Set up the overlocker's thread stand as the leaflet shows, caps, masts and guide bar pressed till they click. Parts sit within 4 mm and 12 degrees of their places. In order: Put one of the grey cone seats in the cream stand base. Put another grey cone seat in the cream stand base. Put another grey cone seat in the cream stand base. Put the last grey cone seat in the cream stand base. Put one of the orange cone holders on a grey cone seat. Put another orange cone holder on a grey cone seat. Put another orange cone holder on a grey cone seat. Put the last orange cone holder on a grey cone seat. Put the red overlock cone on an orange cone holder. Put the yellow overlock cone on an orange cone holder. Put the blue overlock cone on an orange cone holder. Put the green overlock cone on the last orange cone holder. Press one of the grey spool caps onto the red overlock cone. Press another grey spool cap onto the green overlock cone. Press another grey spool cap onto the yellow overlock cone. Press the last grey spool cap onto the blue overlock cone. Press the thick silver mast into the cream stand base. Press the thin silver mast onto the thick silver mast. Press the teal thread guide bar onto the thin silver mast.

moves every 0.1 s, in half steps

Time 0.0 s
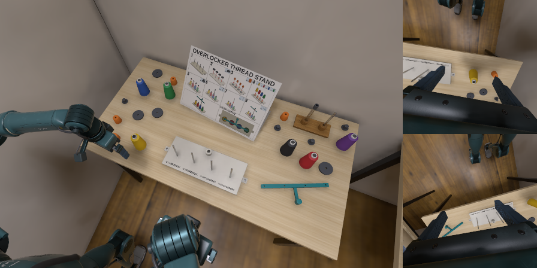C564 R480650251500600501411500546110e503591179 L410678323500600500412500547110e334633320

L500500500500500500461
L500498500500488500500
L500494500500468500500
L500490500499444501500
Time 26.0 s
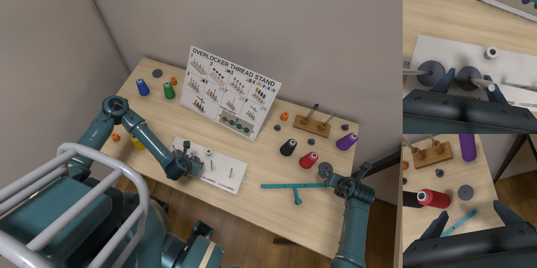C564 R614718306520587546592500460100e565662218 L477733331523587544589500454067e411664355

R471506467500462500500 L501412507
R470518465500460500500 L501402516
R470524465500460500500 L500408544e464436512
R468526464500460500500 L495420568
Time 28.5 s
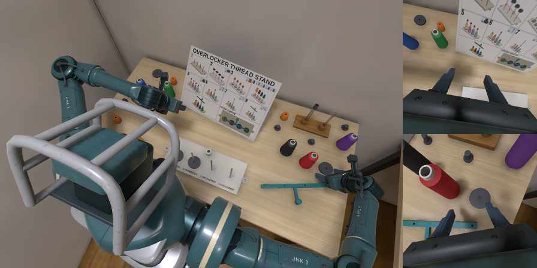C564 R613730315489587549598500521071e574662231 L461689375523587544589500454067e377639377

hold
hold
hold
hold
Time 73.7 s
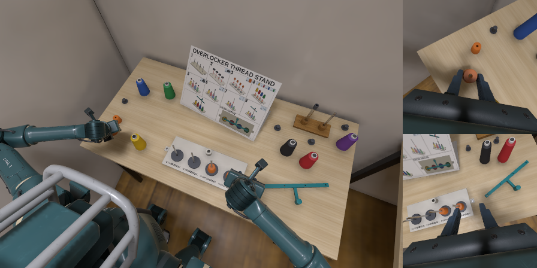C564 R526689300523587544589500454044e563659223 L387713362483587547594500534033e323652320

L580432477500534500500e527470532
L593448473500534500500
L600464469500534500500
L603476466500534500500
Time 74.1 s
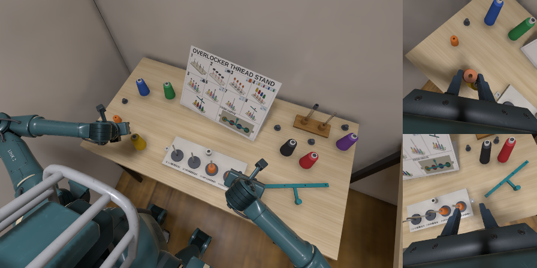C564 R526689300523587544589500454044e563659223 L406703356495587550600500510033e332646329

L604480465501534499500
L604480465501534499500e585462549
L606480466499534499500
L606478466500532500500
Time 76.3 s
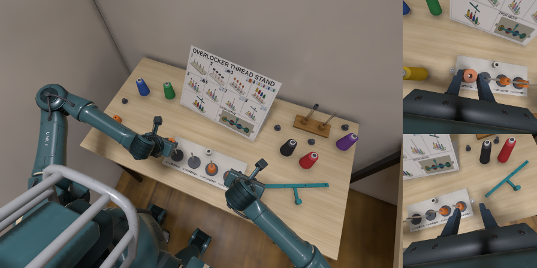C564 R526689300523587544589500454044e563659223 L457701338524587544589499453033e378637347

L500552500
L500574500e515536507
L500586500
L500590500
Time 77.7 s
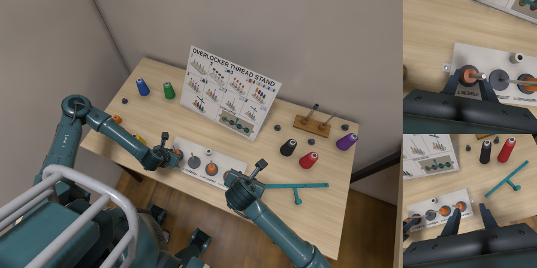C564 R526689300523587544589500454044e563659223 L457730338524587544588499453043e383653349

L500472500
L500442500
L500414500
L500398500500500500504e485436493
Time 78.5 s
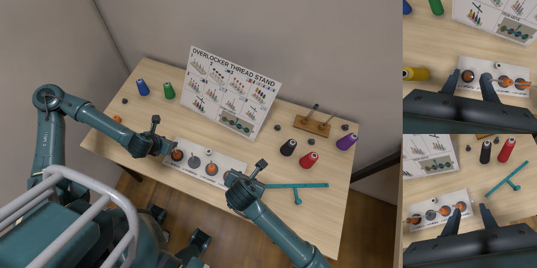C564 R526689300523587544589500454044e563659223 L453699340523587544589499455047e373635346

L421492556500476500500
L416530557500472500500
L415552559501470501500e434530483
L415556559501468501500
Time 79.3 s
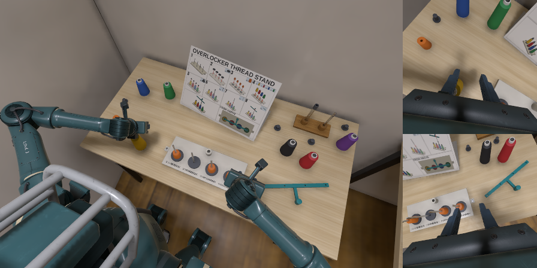C564 R526689300523587544589500454044e563659223 L421711363505587549600499492047e344646337

L408528563501468501500e451512469
L405526560500470500500e456510468
L402526554500470500500e457516466
L401526552501470501500e463514469
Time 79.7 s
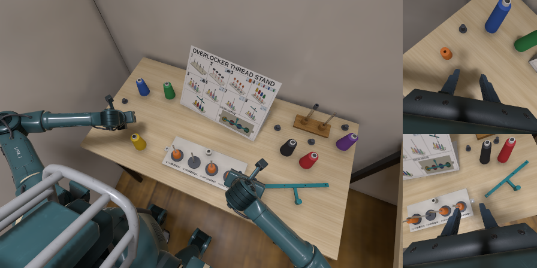C564 R526689300523587544589500454044e563659223 L399718378492587549599500517047e334649331

L405526548501470501500
L412524544500472500500
L433526534500478500500
L456524523501486501500
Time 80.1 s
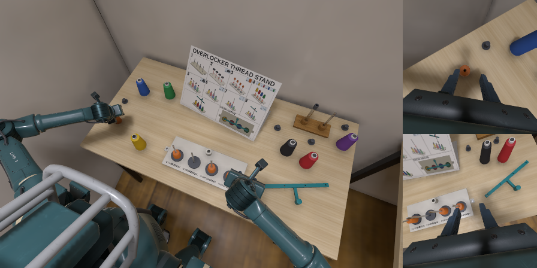C564 R526689300523587544589500454044e563659223 L381723387483587546594500535047e329652326

L480518511501492501500
L494512503
L500506500
hold
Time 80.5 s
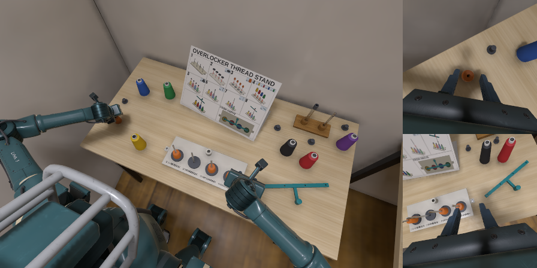C564 R526689300523587544589500454044e563659223 L379726388481587546592500539047e329652326

hold
hold
hold
L500522500500502500500
L500544500
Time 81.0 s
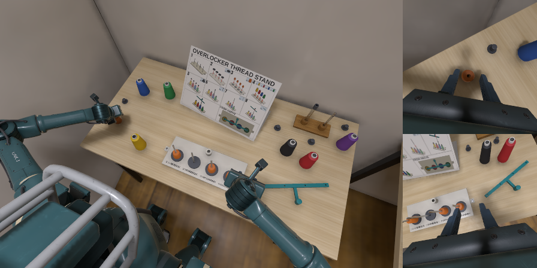C564 R526689300523587544589500454044e563659223 L379729388481587546592500538047e329653326

L500548500
L500534500500500500460
L500518500500500500460
L500506500500500500460
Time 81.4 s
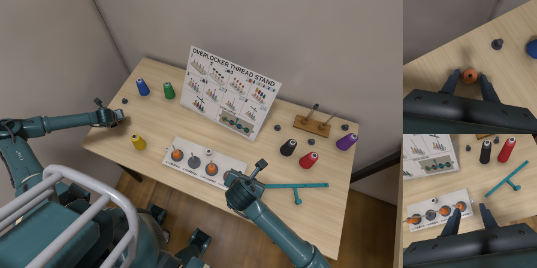C564 R526689300523587544589500454044e563659223 L379735388481587546593500538047e331654328

hold
L500500500500500500460
L500500500500500500464
hold
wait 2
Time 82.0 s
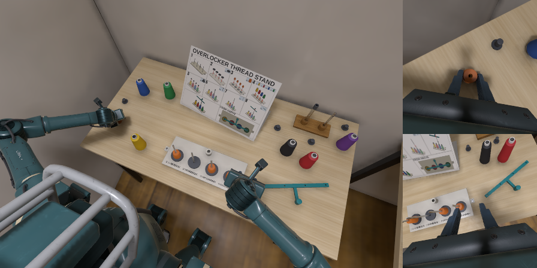C564 R526689300523587544589500454044e563659223 L379735388481587546593500538031e331654328

L509478497500504500500
L521456491500508500500
Re501500499 L552448479500514500500e505482506
L580456468500518500500
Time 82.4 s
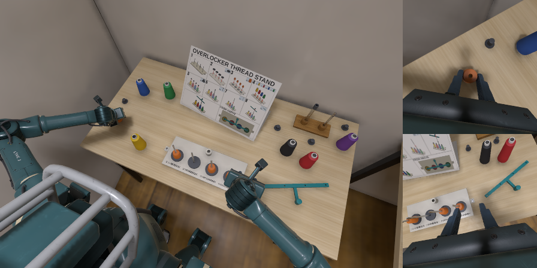C564 R526689300523587544589500454044e563659223 L382729387483587547594500534031e331652328

L597462463500522500500
L599466459499522499500
L599466459499522499500
L599466459500524500500e557480537
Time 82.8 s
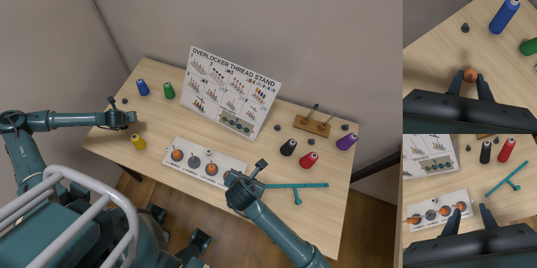C564 R526689300523587544589500454044e563659223 L404720378492587549598500518031e339650334

L600468460500524500500e560476537
L600466460500522500500e564476536
L600466457500522500500e570478533
L600466457500522500500e576478530
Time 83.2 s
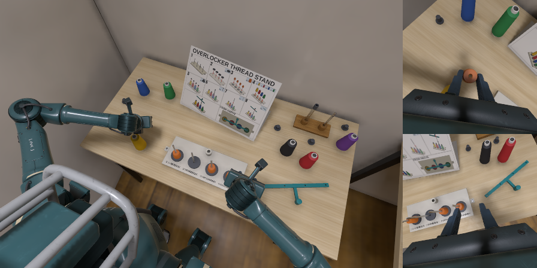C564 R526689300523587544589500454044e563659223 L425714369499587550600500501031e352645342

L599466459500522500500e577480526
L600466457500524500500e579478522
L597468455499524499500e580478515
L595466452499522499500
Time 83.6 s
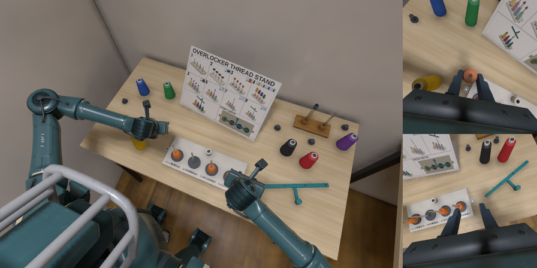C564 R526689300523587544589500454044e563659223 L445707360508587549599500484031e369640347

L591464444500522500500
L587464437500524500500
L580466427500524500500
L571468421500522500500e575476492
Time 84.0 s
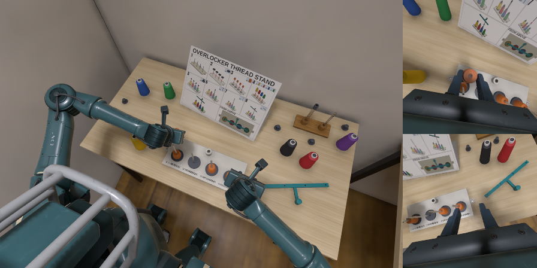C564 R526689300523587544589500454044e563659223 L463699347515587547595500468031e386637347

L564472420500522500500e570476489
L559478422499520499500e564480486
L541496442499516499500
L525510462500510500500
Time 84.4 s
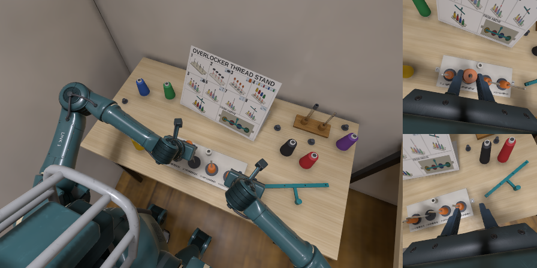C564 R526689300523587544589500454044e563659223 L474695333521587545590500457031e399633345

L513516482500506500500
L506512495
L500506500
hold
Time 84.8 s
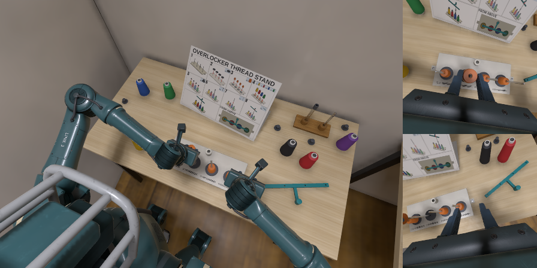C564 R526689300523587544589500454044e563659223 L477698329523587544588500453031e402634345

hold
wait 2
L499502501500500497500
L497506500
L497516500501500499500
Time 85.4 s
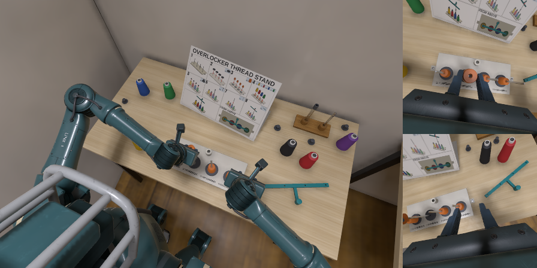C564 R526689300523587544589500454044e563659223 L476698329524586544588499453031e401634345

L500524500
L500536500
L500546500
L500566500
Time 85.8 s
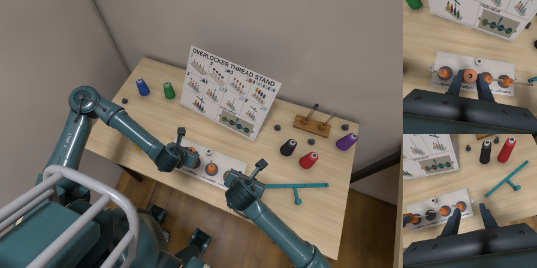C564 R526689300523587544589500454044e563659223 L476705329524586545588499453031e402638346

L500586500
L500594500e518550502
L499590501
L500570500
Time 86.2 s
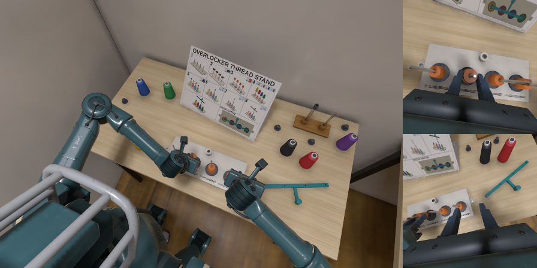C564 R526689300523587544589500454044e563658223 L476723329524586544588499453031e406649346

L500548500
L500524500
L499510499500500500512
L500502500
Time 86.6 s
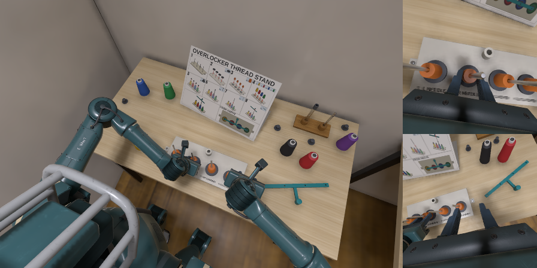C564 R526689300523587544589500454044e563659223 L476730329524586544588499453037e407653346

L500502500
hold
hold
hold
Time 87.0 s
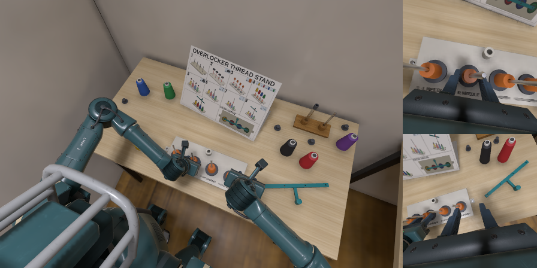C564 R526689300523587544589500454044e563659223 L476730329524586544588499453043e407654346

R524494511500500500514 L500472500
R550492521 L501444504
R577502529 L515430527e487452501
R595516537 L524430552e480452502
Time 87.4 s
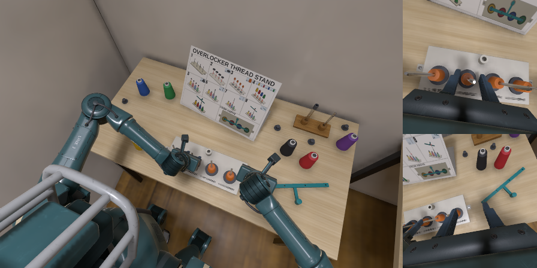C564 R537689305523587544589500454058e563659220 L478719333524586545588499453043e405648346

R604524542499500501500 L521430574e472454502
R604524542 L503434582
R602526541 L481436582
R604526540 L461434575
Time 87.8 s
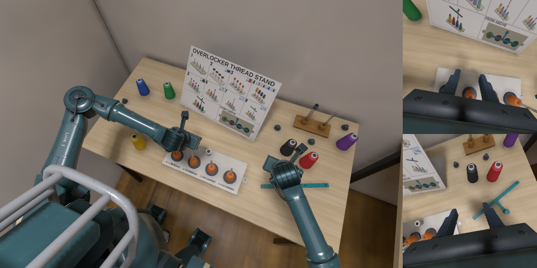C564 R559694314522588543589501454058e563660218 L477706349524586544588499453043e396640347

R605526541 L449432571
R605524544500500500500 L442434566
R602524544e497504541 L443438562499498501500
R604524542e496504545 L445444558
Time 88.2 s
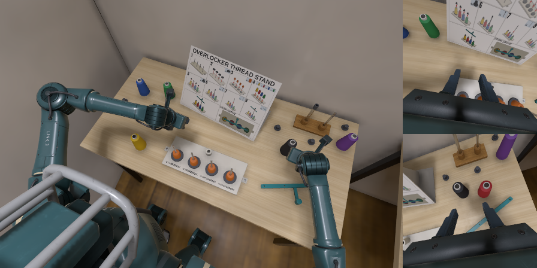C564 R580699323521588542589501454058e563662224 L466692363524586544589499454043e380634347

R602524541500500497500e494504555 L456464547
R594528538 L467486534
R569532529 L482500519
R539532518500500500500
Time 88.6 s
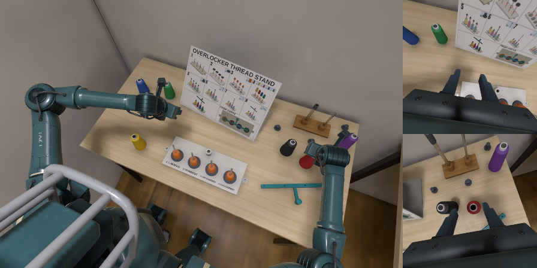C564 R597705329521588542589500454058e561663235 L460689369524587544589499454043e372634346

R517524509
R506514503
hold
R500502500
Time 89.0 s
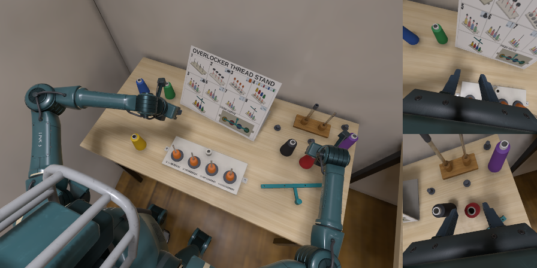C564 R599708330521588542589500454058e560665237 L460689369523587544589500454043e372634346

hold
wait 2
R499518499
R497536494500502500500
R497548494
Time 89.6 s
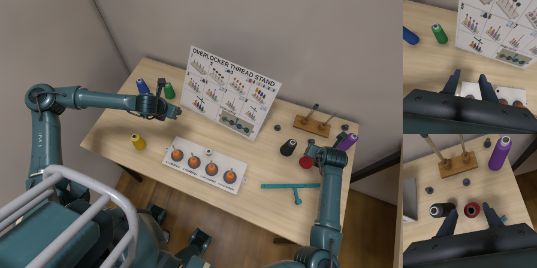C564 R598712329522588542589500454058e560666236 L460689369523587544589500454043e372634346

R499546499
R499536501
R500526500500500500460
R500514500500500500460
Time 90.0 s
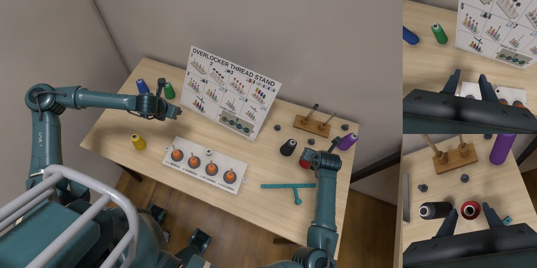C564 R598719329522588542588500453056e560669236 L460689369523587544589500454043e372634346

R500508500500500500460
R500502500500500500460
R500502500500500500490
R500500500500500500490
R500500500500500500490
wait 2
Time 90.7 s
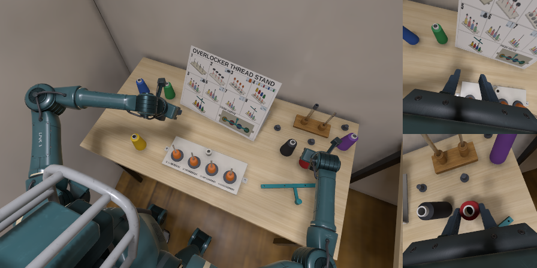C564 R598720329522588542588500453042e560669236 L460689369523587544589500454043e372634346

R492478497
R478456491
R448446480
R419454469
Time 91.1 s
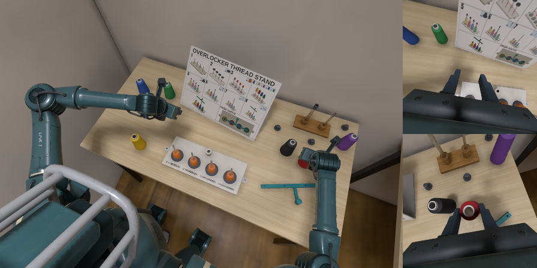C564 R593713327522588542588500453042e561667232 L460689369523587544589500454043e372634346

R403460465
R399464466
R396464475
R394464484
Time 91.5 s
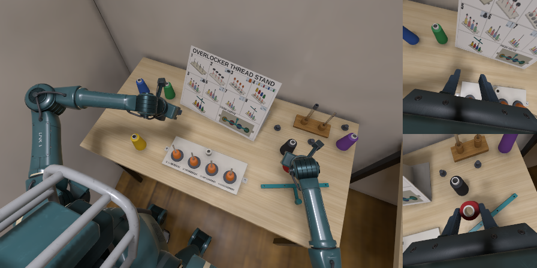C564 R573705320523588542588500453042e562664222 L460689369523587544589500454043e372634346

R393462494499500501500
R391462501
R392462508e497490541
R394464513e494488555
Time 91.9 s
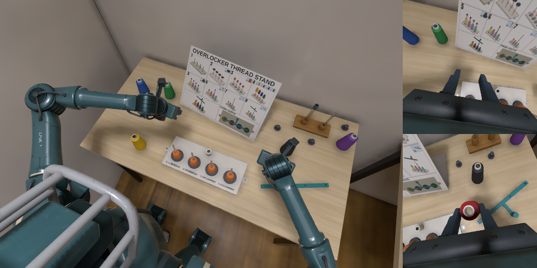C564 R551698320522588542588500453042e562663227 L460689369523587544589500454043e372634346

R395464517
R395464517
R393462518 L500498500
R395462517
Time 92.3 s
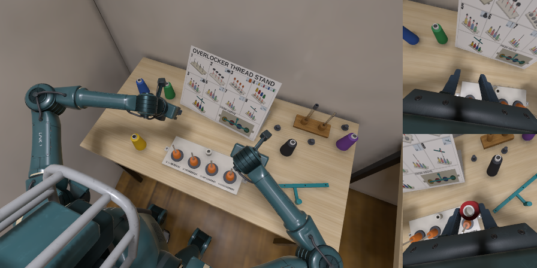C564 R529690323522588541588500453042e559661241 L460689369523587544589500454043e372634346

R395462517
R396464518
R396464518500498500500e457460585 Le500500500
R395464517e454428574
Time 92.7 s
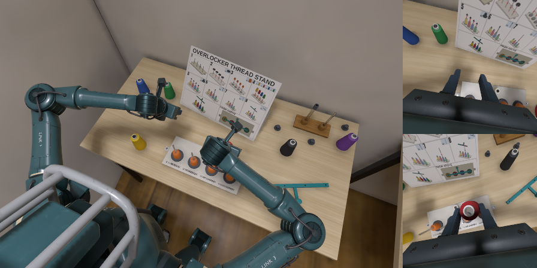C564 R507683327522588541589500454042e552656260 L460689369523587544589500454043e372634346

R395464517e446418571
R395470517e440424565
R399484516e433450563
R408498516e432474559
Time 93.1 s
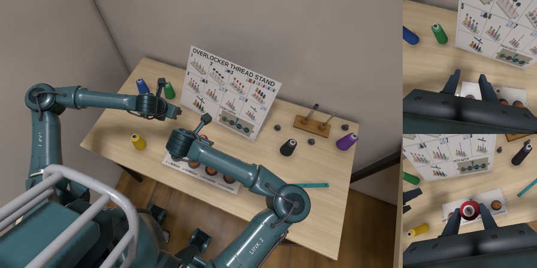C564 R485677330522588541589500454042e539641274 L460689369523587544589500454043e372634346

R435520510
R466534505
R490530501
R497516500
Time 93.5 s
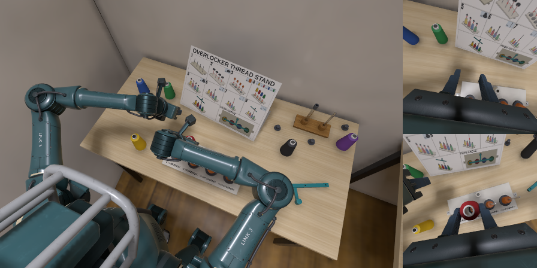C564 R476682331522588541589500454042e533643279 L460689369523587544589500454043e372634346

R500506500
hold
hold
R500500500
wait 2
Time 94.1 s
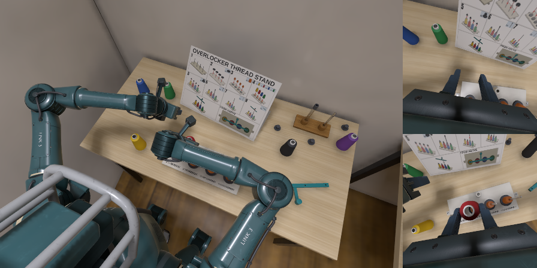C564 R476683331521588541589500454042e533643279 L460689369523587544589500454043e372634346

R499502496
R497508494501500501500
R499530496
R500554497501500501500
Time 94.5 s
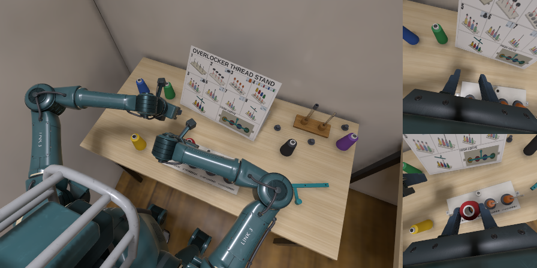C564 R476687331521588542589501454042e533645279 L460689369523587544589500454043e372634346

R499578499
R499592499
R499598499
R501592499
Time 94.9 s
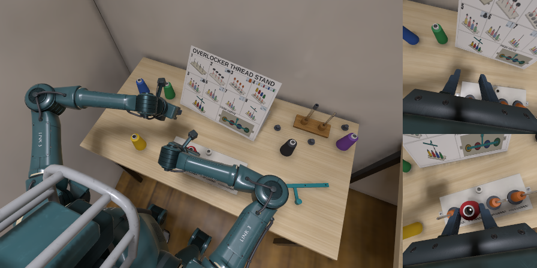C564 R475706331521588542589501454042e534655279 L460689369523587544589500454043e372634346

R501572499
R499548499
R499526499
R500510500500500500511
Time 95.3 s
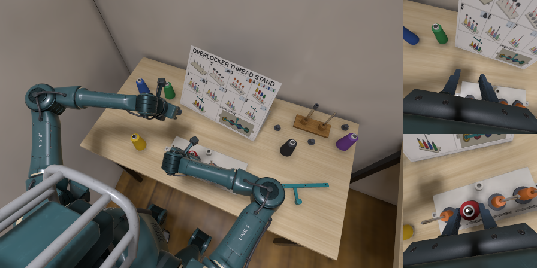C564 R475715331521588542589501454042e534661279 L460689369523587544589500454043e372634346

R500504500
hold
hold
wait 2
R500470500 L479498492494500503514
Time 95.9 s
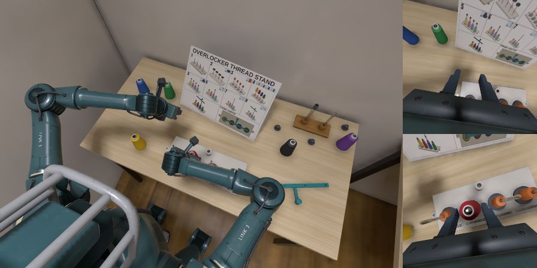C564 R475715331521588542589501454053e534661279 L460689369523587544589500454043e372634346

R504440499e509462497 L455498485490500507500
R524418496 L428512477486502508500
R553418492 L412530471481502509500
R582434488 L402542466477500511500e421518478
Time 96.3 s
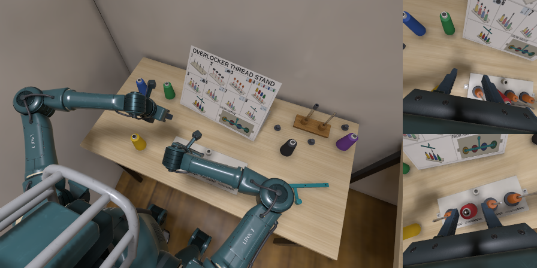C564 R481701330521588542589501454053e538653276 L447691364519591536588500453057e361635343

R601456484 L402542466478500512500
R612472482 L403540465478500512500
R615480482 L403540465477500514500
R615484482 L407540469478500512500
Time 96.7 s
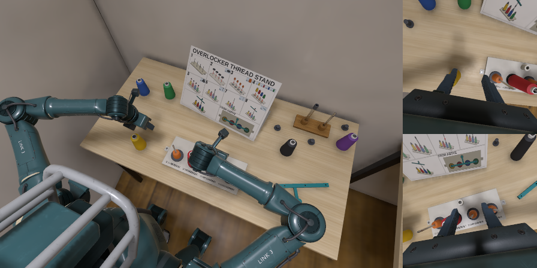C564 R503694326521588543589501454053e552650259 L426700357511597521588500453057e345640337

R615484482 L416542472480500511500
R615484482e534496413 L441540479486500508500
R614484483499502499500e529494415 L465536486490500507500
R615486482e521498423 L485526495
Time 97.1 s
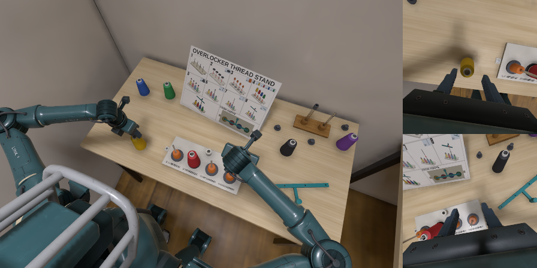C564 R524691323521588542589501454053e560650240 L414707353506599511588500453057e337645332

R615484482e516498424 L494516500
R609486482
R605488483
R581500487
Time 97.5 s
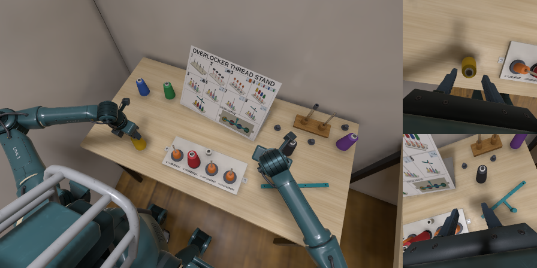C564 R550687319521588542589500454053e563650226 L412710353505599509588500453057e336646332

R555512492
R527512496
R510506499 L500502500
hold
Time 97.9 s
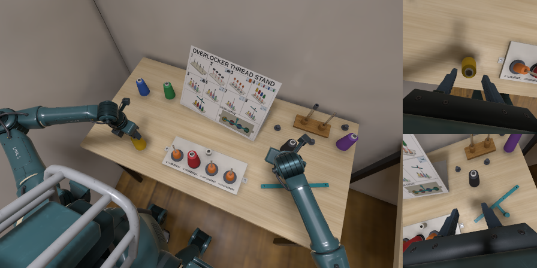C564 R558689318522588542589500454053e563651222 L413710353505599510588500453057e336646332

hold
L500518500e501496501
L499536501
L499546501
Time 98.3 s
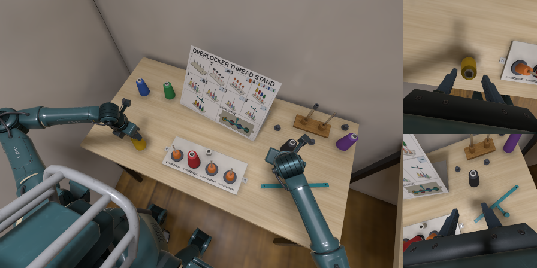C564 R557689318522588542588500453053e563651222 L412714353505599509588500453057e337646333

L497548500
L499538499
L500526500499500499460
L500514500500500500460
